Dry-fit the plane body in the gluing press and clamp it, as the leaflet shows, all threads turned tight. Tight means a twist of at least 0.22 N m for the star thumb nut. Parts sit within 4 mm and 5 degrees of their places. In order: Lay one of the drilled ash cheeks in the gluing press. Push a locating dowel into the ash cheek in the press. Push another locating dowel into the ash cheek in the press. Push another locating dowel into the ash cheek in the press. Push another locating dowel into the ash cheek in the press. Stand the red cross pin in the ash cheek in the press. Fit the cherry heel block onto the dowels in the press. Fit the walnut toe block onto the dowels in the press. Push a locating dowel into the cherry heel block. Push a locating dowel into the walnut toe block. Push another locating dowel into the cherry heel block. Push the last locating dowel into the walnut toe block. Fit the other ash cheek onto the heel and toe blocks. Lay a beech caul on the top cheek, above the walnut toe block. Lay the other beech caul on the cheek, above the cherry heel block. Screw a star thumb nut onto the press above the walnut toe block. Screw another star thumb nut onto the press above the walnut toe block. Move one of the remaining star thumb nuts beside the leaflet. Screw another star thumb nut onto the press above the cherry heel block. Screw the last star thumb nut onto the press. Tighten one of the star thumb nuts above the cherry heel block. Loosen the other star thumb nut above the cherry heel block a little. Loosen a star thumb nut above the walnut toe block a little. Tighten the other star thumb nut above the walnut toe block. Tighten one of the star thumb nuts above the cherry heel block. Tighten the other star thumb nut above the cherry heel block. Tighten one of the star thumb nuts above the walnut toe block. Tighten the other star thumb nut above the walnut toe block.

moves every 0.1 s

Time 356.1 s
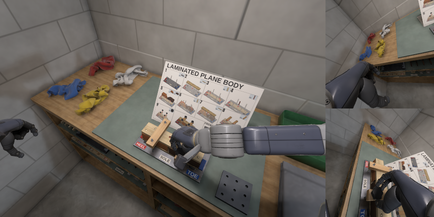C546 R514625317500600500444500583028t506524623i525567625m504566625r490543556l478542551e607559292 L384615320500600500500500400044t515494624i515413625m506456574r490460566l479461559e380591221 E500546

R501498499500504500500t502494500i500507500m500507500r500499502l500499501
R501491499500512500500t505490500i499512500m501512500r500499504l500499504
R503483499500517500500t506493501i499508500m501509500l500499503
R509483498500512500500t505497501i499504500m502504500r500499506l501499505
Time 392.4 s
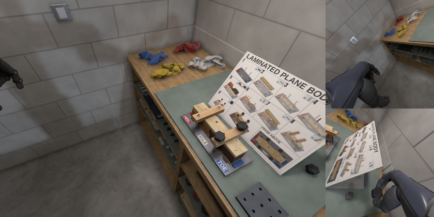C546 R647592308500600500504500600028t515523624i523567625m507567625r490542556l478542551e621567216 L403563323500600500500500400044t515494624i515413625m506456574r490460566l479461559e371555240 E500546

R469490482500494500500e494543504
R460490483500492500500e493536505
R455491488499491500500e495532512
R454494494499489500500e497525517
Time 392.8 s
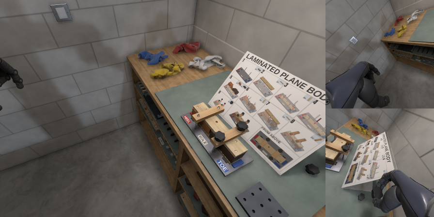C546 R633588302501600501494499600028t515523624i523567625m507567625r490542556l478542551e618584219 L403563323500600500500500400044t515494624i515413625m506456574r490460566l479461559e371555240 E500546

R457498505499487501500
R459502514500486501500
R461506524500485501500
R462508531500484500500
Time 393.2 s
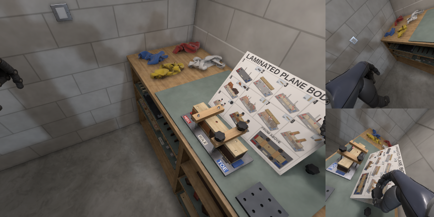C546 R613589310501600500471500596028t515523624i523567625m507567625r490542556l478542551e619589227 L403563323500600500500500400044t515494624i515413625m506456574r490460566l479461559e371555240 E500546

R463509535500484500500e506498532
R463510536500484501500e505496533
R463510536500484501500e503497536
R464509536500483500500
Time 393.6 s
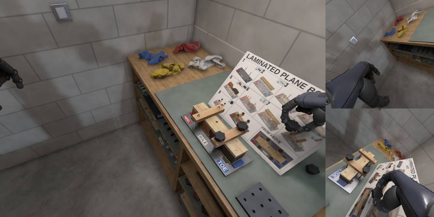C546 R597594326500600500448500586028t515523624i523567625m507567625r490542556l478542551e621588242 L403563322500600500500500400044t515494624i515413625m506456574r490460566l479461559e371555239 E500546

R464509536501483500500t502522495m499487495
R464510536501484500500
R463510536501484500500
R463509536501484500500
